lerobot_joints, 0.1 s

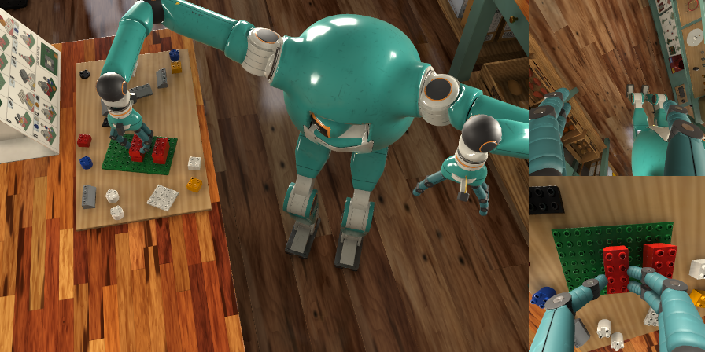R joints -47 87 75 110 103 -88 -91, 320 -531 863, -1 5 -100, -16 99 5, 25, tips 0 -21 144, 12 22 146, -12 22 146. L joints 105 95 -33 121 -58 115 -27, 370 297 1032, 1 0 -100, 0 -100 0, 126, tips 0 75 145, 12 -74 147, -12 -74 147. Torso joints 348. Base. Camera 1152 112 2158, -53 -17 -83, -29 96 -1
{"right_j1.pos": -46.8, "right_j2.pos": 87.2, "right_j3.pos": 74.9, "right_j4.pos": 109.5, "right_j5.pos": 102.8, "right_j6.pos": -88.2, "right_j7.pos": -90.8, "right_grip.pos": 20, "right_thumb_x.pos": 0.0, "right_thumb_y.pos": -20.7, "right_thumb_z.pos": 144.4, "right_index_x.pos": 11.5, "right_index_y.pos": 21.6, "right_index_z.pos": 146.0, "right_middle_x.pos": -11.5, "right_middle_y.pos": 21.7, "right_middle_z.pos": 146.0, "left_j1.pos": 105.0, "left_j2.pos": 94.6, "left_j3.pos": -32.7, "left_j4.pos": 120.7, "left_j5.pos": -58.2, "left_j6.pos": 115.2, "left_j7.pos": -27.1, "left_grip.pos": 100, "left_thumb_x.pos": 0.0, "left_thumb_y.pos": 75.1, "left_thumb_z.pos": 145.4, "left_index_x.pos": 11.5, "left_index_y.pos": -74.0, "left_index_z.pos": 146.6, "left_middle_x.pos": -11.5, "left_middle_y.pos": -74.0, "left_middle_z.pos": 146.6, "t1.pos": 348.1, "forward.pos": 0.0, "left.pos": 0.0, "turn_left.pos": 0.0}

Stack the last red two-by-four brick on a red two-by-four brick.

{"right_j1.pos": -46.7, "right_j2.pos": 87.2, "right_j3.pos": 75.1, "right_j4.pos": 109.7, "right_j5.pos": 102.9, "right_j6.pos": -88.5, "right_j7.pos": -90.6, "right_grip.pos": 8, "right_thumb_x.pos": 0.0, "right_thumb_y.pos": 5.3, "right_thumb_z.pos": 132.2, "right_index_x.pos": 11.5, "right_index_y.pos": 0.3, "right_index_z.pos": 138.1, "right_middle_x.pos": -11.5, "right_middle_y.pos": 0.4, "right_middle_z.pos": 138.1, "left_j1.pos": 105.0, "left_j2.pos": 94.6, "left_j3.pos": -32.7, "left_j4.pos": 120.7, "left_j5.pos": -58.2, "left_j6.pos": 115.2, "left_j7.pos": -27.1, "left_grip.pos": 100, "left_thumb_x.pos": 0.0, "left_thumb_y.pos": 75.1, "left_thumb_z.pos": 145.4, "left_index_x.pos": 11.5, "left_index_y.pos": -74.0, "left_index_z.pos": 146.6, "left_middle_x.pos": -11.5, "left_middle_y.pos": -74.0, "left_middle_z.pos": 146.6, "t1.pos": 348.0, "forward.pos": 0.1, "left.pos": 0.2, "turn_left.pos": 0.0}
